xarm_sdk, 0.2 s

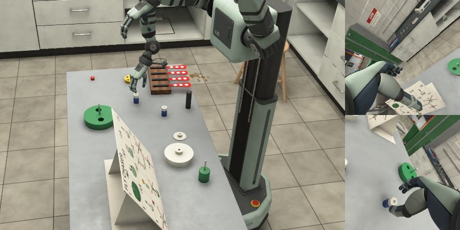R 411 -223 89, 0 0 -100, 94 34 0, 44, tips 13 11 104, 20 68 106, 5 68 105, -9 34 55. L 530 54 539, 0 0 -100, -100 0 0, 81, tips 13 10 103, 18 -89 104, 3 -89 105, -11 -90 102. Base. Camera 1064 1405 1292, -36 -70 -61, -90 43 4
right.set_servo_cartesian([410.7, -222.5, 89.4, -179.8, -0.2, 109.9])
right.set_gripper_position(465)
right.move_thumb(12.7, 11.0, 104.5)
right.move_index(19.6, 67.5, 105.5)
right.move_middle(5.3, 67.9, 105.4)
right.move_ring(-8.6, 33.9, 55.4)
left.set_servo_cartesian([530.2, 53.9, 539.1, 179.9, 0.1, -90.0])
left.set_gripper_position(850)
left.move_thumb(12.6, 10.3, 103.3)
left.move_index(17.7, -89.0, 104.3)
left.move_middle(3.4, -89.5, 105.3)
left.move_ring(-10.6, -90.1, 102.1)
base.move(0.0, 0.0, 0.0)

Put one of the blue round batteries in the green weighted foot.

right.set_servo_cartesian([419.9, -226.7, 89.7, -179.7, -0.2, 104.4])
right.set_gripper_position(469)
right.move_thumb(12.8, 10.8, 104.5)
right.move_index(19.5, 67.7, 105.5)
right.move_middle(5.2, 68.0, 105.4)
right.move_ring(-8.6, 33.1, 55.4)
left.set_servo_cartesian([530.1, 53.7, 539.2, 179.8, 0.1, -90.0])
base.move(-0.1, 0.1, 0.0)
